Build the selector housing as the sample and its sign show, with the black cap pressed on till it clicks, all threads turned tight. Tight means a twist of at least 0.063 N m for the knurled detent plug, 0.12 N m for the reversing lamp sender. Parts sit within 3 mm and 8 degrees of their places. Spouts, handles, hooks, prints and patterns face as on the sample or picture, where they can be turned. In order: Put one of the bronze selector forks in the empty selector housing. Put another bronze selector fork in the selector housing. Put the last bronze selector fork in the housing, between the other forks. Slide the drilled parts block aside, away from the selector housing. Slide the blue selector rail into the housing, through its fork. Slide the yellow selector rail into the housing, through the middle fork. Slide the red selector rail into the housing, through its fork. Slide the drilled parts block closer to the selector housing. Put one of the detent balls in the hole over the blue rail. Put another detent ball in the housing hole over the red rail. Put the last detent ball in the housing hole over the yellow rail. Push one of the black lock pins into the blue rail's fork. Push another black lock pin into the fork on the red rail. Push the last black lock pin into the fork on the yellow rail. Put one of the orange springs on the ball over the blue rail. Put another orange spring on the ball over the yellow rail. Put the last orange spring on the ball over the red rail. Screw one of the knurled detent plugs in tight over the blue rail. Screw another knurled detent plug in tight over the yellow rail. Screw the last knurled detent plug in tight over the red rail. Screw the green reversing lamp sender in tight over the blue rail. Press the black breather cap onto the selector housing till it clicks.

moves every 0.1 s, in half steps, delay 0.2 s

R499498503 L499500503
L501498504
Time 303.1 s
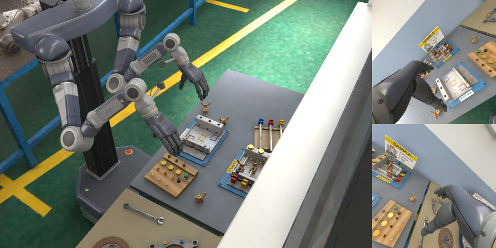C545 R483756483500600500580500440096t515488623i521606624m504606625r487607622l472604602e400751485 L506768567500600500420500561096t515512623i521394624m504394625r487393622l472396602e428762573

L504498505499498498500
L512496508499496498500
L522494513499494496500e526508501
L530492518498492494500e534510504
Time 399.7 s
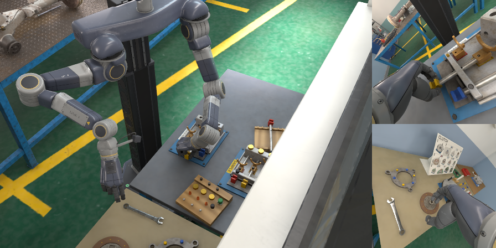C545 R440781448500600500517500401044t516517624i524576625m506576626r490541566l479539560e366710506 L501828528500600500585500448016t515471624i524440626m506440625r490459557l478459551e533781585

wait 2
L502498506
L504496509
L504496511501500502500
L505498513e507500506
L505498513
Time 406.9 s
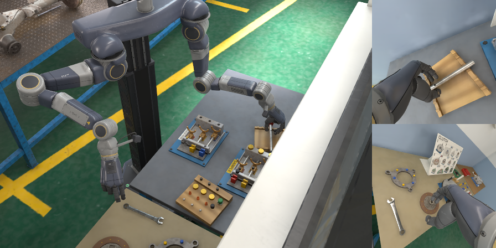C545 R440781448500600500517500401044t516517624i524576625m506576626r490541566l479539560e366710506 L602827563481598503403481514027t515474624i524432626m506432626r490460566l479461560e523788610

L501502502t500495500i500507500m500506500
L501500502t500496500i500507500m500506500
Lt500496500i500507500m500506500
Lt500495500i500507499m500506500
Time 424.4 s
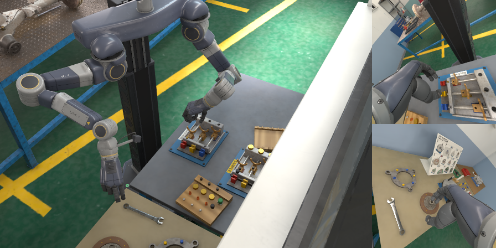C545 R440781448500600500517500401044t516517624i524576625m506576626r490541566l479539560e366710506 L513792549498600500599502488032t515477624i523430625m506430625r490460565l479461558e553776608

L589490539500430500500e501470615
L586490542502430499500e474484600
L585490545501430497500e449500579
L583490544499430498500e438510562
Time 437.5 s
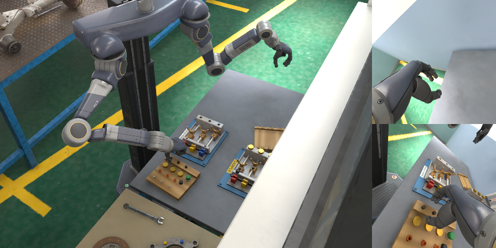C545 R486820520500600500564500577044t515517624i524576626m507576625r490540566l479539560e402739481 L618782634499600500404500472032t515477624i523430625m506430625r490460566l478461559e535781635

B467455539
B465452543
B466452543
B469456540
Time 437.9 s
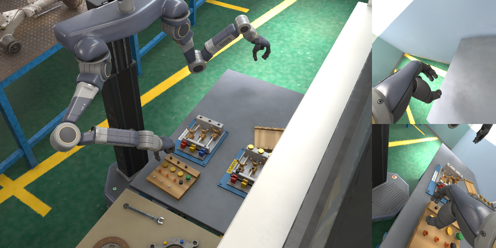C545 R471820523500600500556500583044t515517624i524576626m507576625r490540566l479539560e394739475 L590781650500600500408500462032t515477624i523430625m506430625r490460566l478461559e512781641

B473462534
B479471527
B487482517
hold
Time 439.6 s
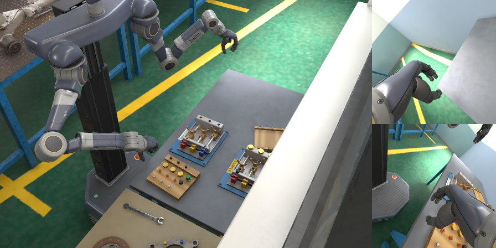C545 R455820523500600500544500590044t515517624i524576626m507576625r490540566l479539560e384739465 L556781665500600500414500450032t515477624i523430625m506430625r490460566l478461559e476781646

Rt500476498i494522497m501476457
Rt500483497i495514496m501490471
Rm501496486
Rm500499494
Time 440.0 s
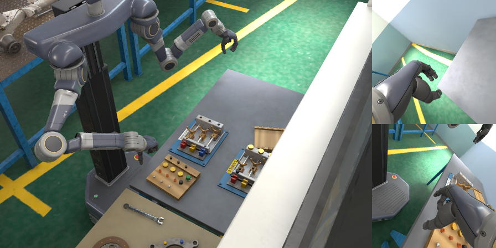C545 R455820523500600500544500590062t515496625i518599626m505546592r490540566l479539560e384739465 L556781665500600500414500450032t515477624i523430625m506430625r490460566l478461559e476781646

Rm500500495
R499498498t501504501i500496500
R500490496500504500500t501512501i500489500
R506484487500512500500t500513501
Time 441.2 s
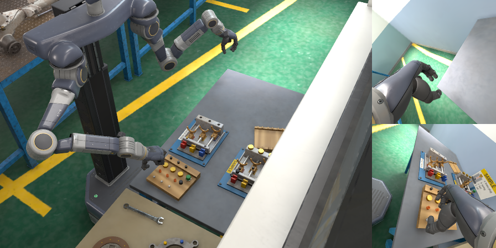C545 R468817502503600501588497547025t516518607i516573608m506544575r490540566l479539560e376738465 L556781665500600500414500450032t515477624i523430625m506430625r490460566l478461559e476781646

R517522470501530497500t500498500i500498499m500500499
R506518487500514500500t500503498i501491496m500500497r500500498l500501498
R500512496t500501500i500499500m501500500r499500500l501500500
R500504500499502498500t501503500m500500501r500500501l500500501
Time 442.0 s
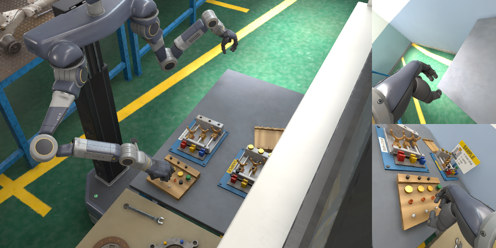C545 R474823492505600501598495518011t518529606i518565607m506544574r490540566l479539559e374747470 L556781665500600500414500450032t515477624i523430625m506430625r490460566l478461559e476781646

R498502501m500500502r500500502
R496514500
R494526500498498501500
R494532500
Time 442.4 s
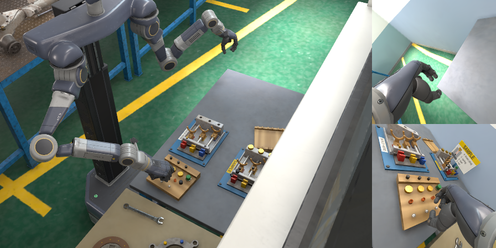C545 R474823492505600501598495518011t518528606i518565608m506544574r490540566l479539559e374747470 L556781665500600500414500450032t515477624i523430625m506430625r490460566l478461559e476781646

R496534500
R497530499
R498522501
R499512503
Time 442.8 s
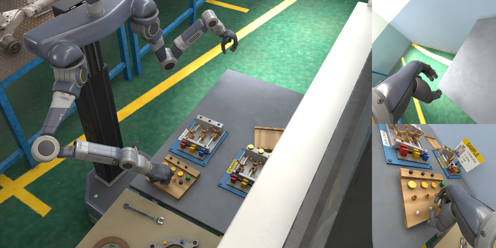C545 R473830492505600500598495519012t518528607i518566608m506544574r490540566l479539559e375749471 L556781665500600500414500450032t515477624i523430625m506430625r490460566l478461559e476781646

hold
hold
Rt500505500i500495500
hold
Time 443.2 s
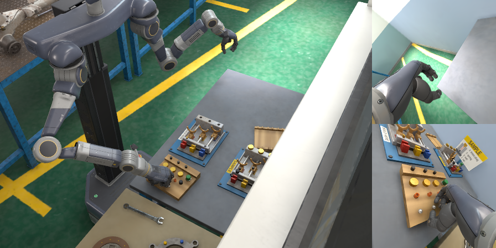C545 R473833492505600500598495519012t517528606i518566608m506544574r490540566l479539559e376750471 L556781665500600500414500450032t515477624i523430625m506430625r490460566l478461559e476781646

Ri500495500
Ri501495500
Ri501495500
Rt501502501i501495500
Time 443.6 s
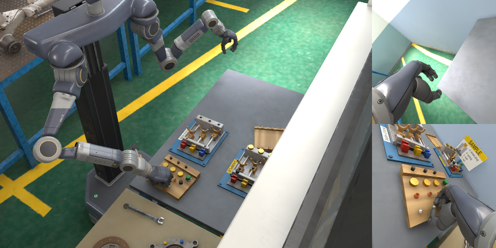C545 R473833492505600500598495519005t517533606i518561608m506543574r490540566l479539559e376751471 L556781665500600500414500450032t515477624i523430625m506430625r490460566l478461559e476781646

Rt500503500i500495500
Rt501500500i500499500
Rt501501499i500498498m500500498r500500498l500500499
Rm500500497r500500497l500500497
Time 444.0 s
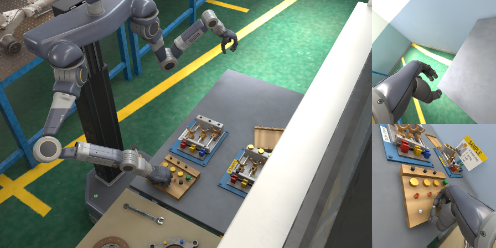C545 R473833492505600500598495519001t517534606i519556608m506543574r490540566l479539559e376751471 L556781665500600500414500450032t515477624i523430625m506430625r490460566l478461559e476781646

R496498500t500503499i500497499m500500497r500500497
R497488499m500500497r500500497l501501497
R498474501
R501458504i501496498m500500497r500500497l500501498
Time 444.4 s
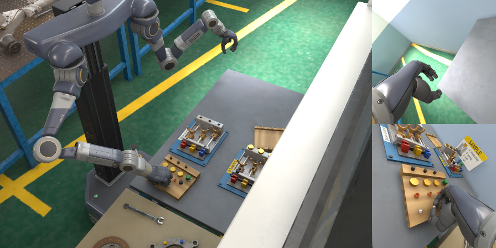C545 R473832492505600500598495519001t518534606i519556608m507544571r490540563l478539557e376751471 L556781665500600500414500450032t515477624i523430625m506430625r490460566l478461559e476781646

R506450511500502500500e499484492
R521450526500504500500e510504498
R538454543500506500500m500501498r500501499l500500499
R553464561500510500500
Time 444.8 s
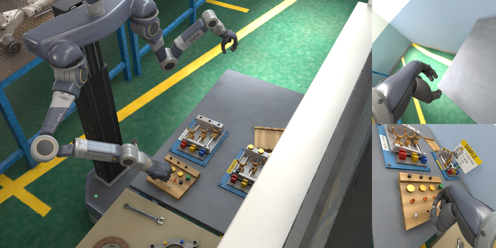C545 R474823494505600500598495518000t517534606i519556608m507544568r490540560l478540554e375748470 L556781665500600500414500450032t515477624i523430625m506430625r490460566l478461559e476781646

R562476573500512500500
R566486578500512500500
R568490577500512500500
R568494577500514500500e586542540
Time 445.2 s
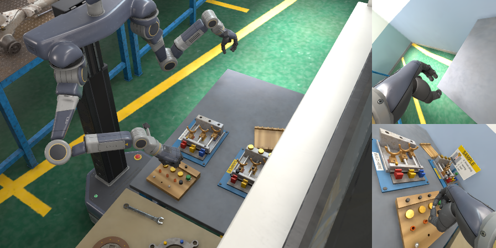C545 R487817507505600500599495511001t517534606i519556608m507545566r490541559l478540553e384758474 L556781665500600500414500450032t515477624i523430625m506430625r490460566l478461559e476781646

R566494578499514498500e590532541
R566494578499512498500e591524543
R566494578499512498500e593514544
R566494580499512498500e594502546
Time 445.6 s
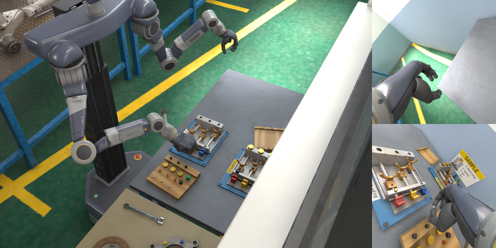C545 R502816524504600500600496501001t517534606i519556608m507545566r490541559l478540553e403768483 L556781665500600500414500450032t515477624i523430625m506430625r490460566l478461559e476781646

R566494580499512498500e596492549
R566494578501512497500e594484552
R566494578502512499500e592478557
R566494578499512498500e589474567
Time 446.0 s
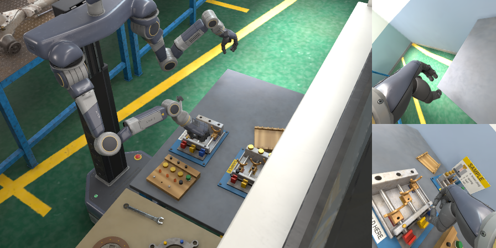C545 R517815541504600499600496491001t517534606i519556608m507545566r490541559l478540553e424769493 L556781665500600500414500450032t515477624i523430625m506430625r490460566l478461559e476781646

R566498578499512498500e581470574
R561504571499512498500e569470576
R550508560501510497500e555472571
R530512540
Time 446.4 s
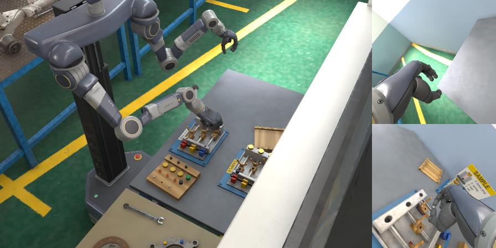C545 R532814558504600499598496482001t517534606i519556608m507545566r490541559l478540553e443763508 L556781665500600500414500450032t515477624i523430625m506430625r490460566l478461559e476781646

R514512520499502498500
R502508506
R501502502
R498500501502500499500
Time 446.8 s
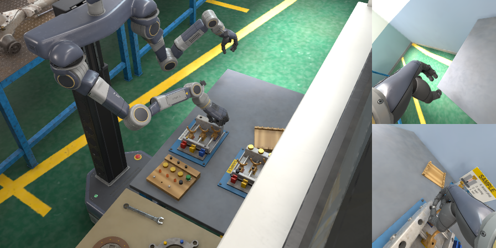C545 R538817566504600498597495478001t517534606i519556608m507545566r490541559l478540553e451759519 L556781665500600500414500450032t515477624i523430625m506430625r490460566l478461559e476781646

hold
hold
hold
hold
R497498499
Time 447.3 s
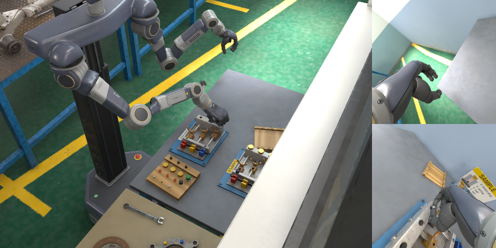C545 R539817566505600499597495478001t517534606i519556608m507545566r490541559l478540553e451759520 L556781665500600500414500450032t515477624i523430625m506430625r490460566l478461559e476781646

R497498497
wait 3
R497504499
R499510498i500498499
R499510498t500501500i500499500
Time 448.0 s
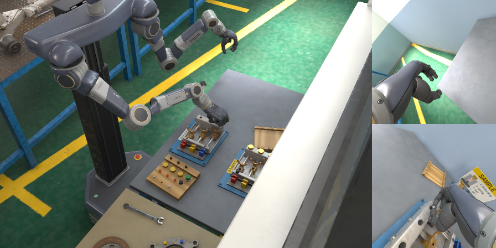C545 R538817565505600499597495478001t517534606i519556608m507545566r490541559l478540553e451759519 L556781665500600500414500450032t515477624i523430625m506430625r490460566l478461559e476781646

Rt500499500i500501500
Rt500497500i500502500
Rt500496501i500503499
Rt500495500i500504499
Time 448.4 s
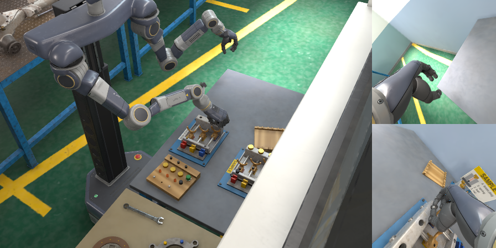C545 R539819565505600499597495478002t517534606i519556608m507545566r490541559l478540553e451759520 L556781665500600500414500450032t515477624i523430625m506430625r490460566l478461559e476781646

Ri499507500m500499504r500500502l500499502
Rt500499499m500499505r500500503l500499504
Rm500500505r500500504
Rm500500504l501500504
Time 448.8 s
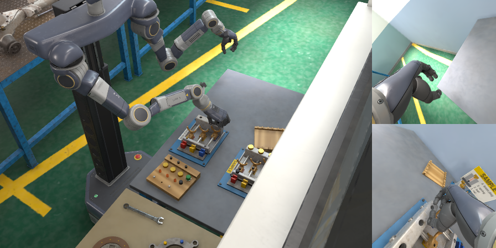C545 R539819565505600499597495478010t517529606i518562608m507544567r490541560l478540554e451759520 L556781665500600500414500450032t515477624i523430625m506430625r490460566l478461559e476781646

Rr500500502l501500502
R497494497t500500501r500500502
R493484494m500500501l500500501
R481478479t500499501i500501500
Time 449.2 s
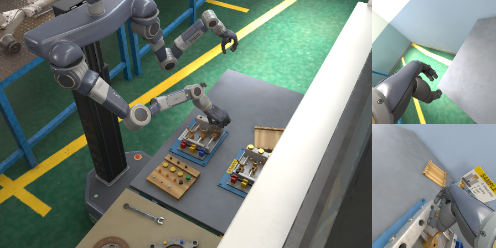C545 R539819565505600499597495478011t517529606i518565608m507544573r490541564l479539559e451759520 L556781665500600500414500450032t515477624i523430625m506430625r490460566l478461559e476781646

R467478457t500499500r500499501
R453486437
R443492423e442526432
R438498416e432526434
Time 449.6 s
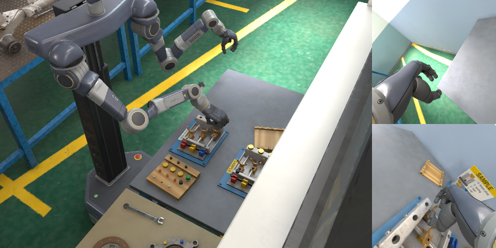C545 R535816560505600499597495478012t517528607i518566608m507544574r490541565l479539560e447761514 L556781665500600500414500450032t515477624i523430625m506430625r490460566l478461559e476781646

R438502416e424526441
R437504417e419526449
R437504417e415522457
R438504414e413518462
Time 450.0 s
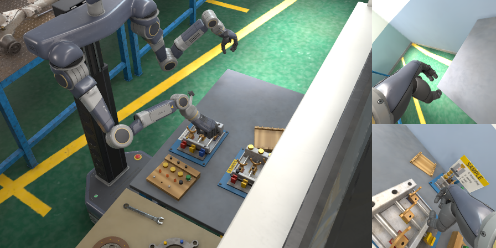C545 R523815543505600499597495478012t517528607i518566608m507544574r490540566l479539560e432768500 L556781665500600500414500450032t515477624i523430625m506430625r490460566l478461559e476781646

R438504414e413514469
R438506414e413508473
R438504414e414502475
R438504414e414496477
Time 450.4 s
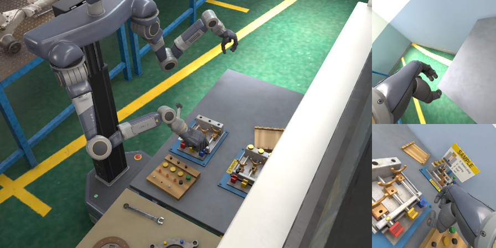C545 R509816525505600499597495478012t517528607i518566608m507544574r490540566l479539560e412772491 L556781665500600500414500450032t515477624i523430625m506430625r490460566l478461559e476781646

R438504414e417490478
R437506413e421482478
R438510414e424476480
R442518419e433472482
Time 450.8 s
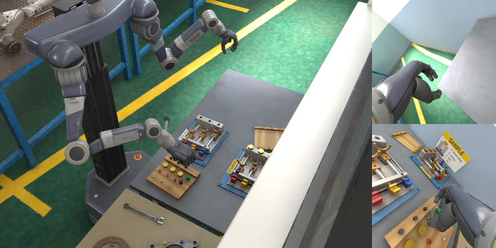C545 R496817506505600499597495478012t517528607i518566608m507544574r490540566l479539560e393772486 L556781665500600500414500450032t515477624i523430625m506430625r490460566l478461559e476781646

R448526430e444474487
R462528450e462482491
R479524474e482494498
R492518490e494500502
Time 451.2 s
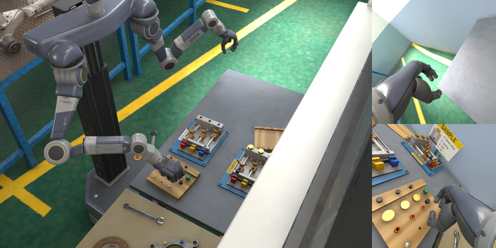C545 R484821489505600499597495478012t517528607i518566608m507544574r490540566l479539560e378766483 L556781665500600500414500450032t515477624i523430625m506430625r490460566l478461559e476781646

R497510497e498500501
hold
hold
hold
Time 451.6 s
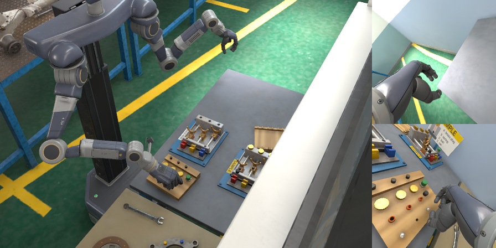C545 R481826485505600499597495478012t517528607i518566608m507544574r490540566l479539560e376766483 L556781665500600500414500450032t515477624i523430625m506430625r490460566l478461559e476781646

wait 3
R501500502
hold
hold
R498498501499500498500
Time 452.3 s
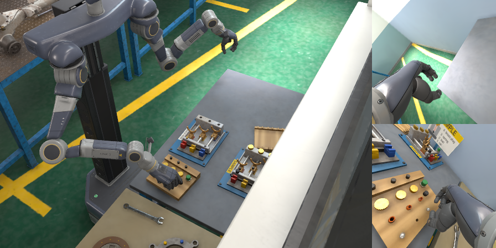C545 R481826485504600499597495478012t517528607i518566608m507544574r490540566l479539560e376766483 L556781665500600500414500450032t515477624i523430625m506430625r490460566l478461559e476781646

R498500501
R496508501
R497516503
R499522503
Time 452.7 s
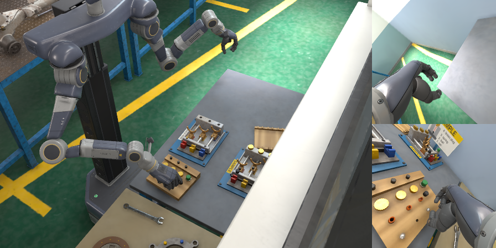C545 R481826485505600499597495478012t517528607i518566608m507544574r490540566l479539560e376766483 L556781665500600500414500450032t515477624i523430625m506430625r490460566l478461559e476781646

R499526503
R498524501
R496518501
hold
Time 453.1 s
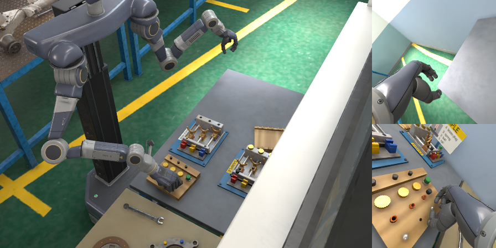C545 R481831486505600499597495478012t517528607i518566608m507544574r490540566l479539560e376768485 L556781665500600500414500450032t515477624i523430625m506430625r490460566l478461559e476781646

R498502501
Rt500504501i500495500
hold
Ri500495500
Rt501503500i501495500
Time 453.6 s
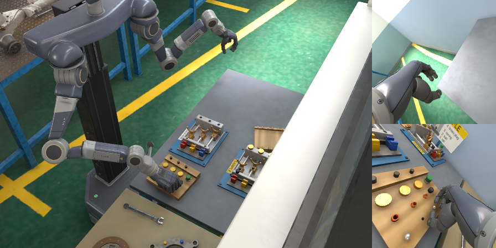C545 R481833486505600499597495478011t517529606i518565608m507544574r490540566l479539560e376768486 L556781665500600500414500450032t515477624i523430625m506430625r490460566l478461559e476781646

Ri501495500
Rt501502500i501494500
Rt500503500i500495500
Rt500499500i500499499
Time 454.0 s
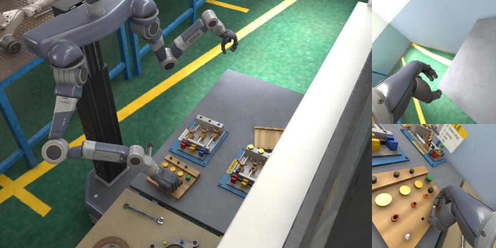C545 R481833486505600499597495478003t518533606i519558608m507544574r490540566l479539560e376768486 L556781665500600500414500450032t515477624i523430625m506430625r490460566l478461559e476781646

Rt500502499i500498498m500500498r500501498l500500498
Rm500500497r500500497
R497498499i500497499m500500497l501500497
R497488499t500502499m500500497r500500497
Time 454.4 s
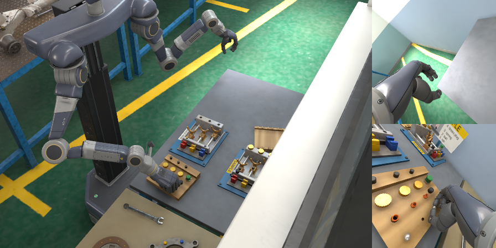C545 R481833486505600499597495478002t518534606i519556608m507544574r490540565l479539559e376769486 L556781665500600500414500450032t515477624i523430625m506430625r490460566l478461559e476781646

R498476501m500500497r500500497l501500498
R500460504m500500497r499501498l500501498
R502448510e501490487
R511448530e512498493
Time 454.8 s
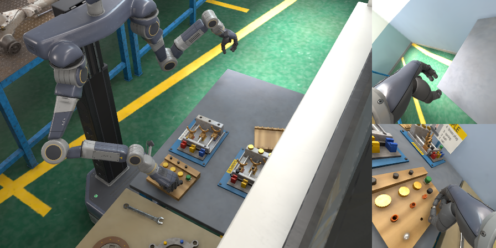C545 R481829486505600499597495478000t518534606i519556608m507544569r491540561l479539556e376767485 L556781665500600500414500450032t515477624i523430625m506430625r490460566l478461559e476781646

R520454552e527510503
R528466575e540524515
R534476590e552532525
R537484597e559534531
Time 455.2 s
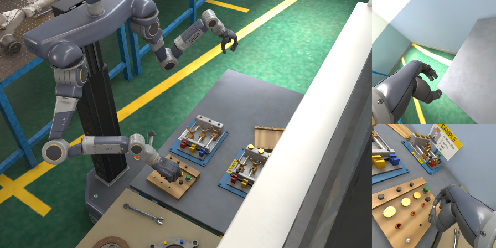C545 R484820492505600499597495478000t518534606i519556608m507544568r490541561l479540555e378768484 L556781665500600500414500450032t515477624i523430625m506430625r490460566l478461559e476781646

R537490597e562532534
R537492597e567528535
R536494595e568520534
R534496596e572514533
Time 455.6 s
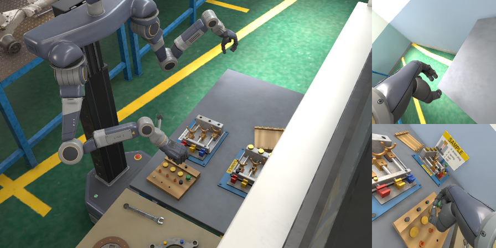C545 R492816512505600499597495478000t518534606i519556608m507544568r490541561l479540555e390775491 L556781665500600500414500450032t515477624i523430625m506430625r490460566l478461559e476781646

R534496596e578506531
R535494598e582498531
R537494597e587492531
R537494597e588486535
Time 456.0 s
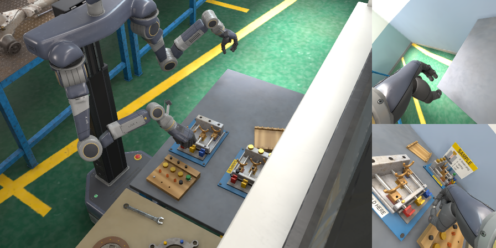C545 R500815533505600499597495477000t518534606i519556608m507544568r490541561l479540555e406778498 L556781665500600500414500450032t515477624i523430625m506430625r490460566l478461559e476781646

R535494598e588480541
R536494600e585476549
R535498598e579474556
R532504591e567474558
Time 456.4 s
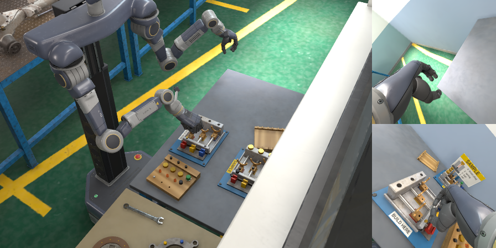C545 R510814557505600498597495477000t518534606i519556608m507544568r490541561l479540555e430774508 L556781665500600500414500450032t515477624i523430625m506430625r490460566l478461559e476781646

R527508577e553478557
R515512552
R505514526
R502508510t500501500
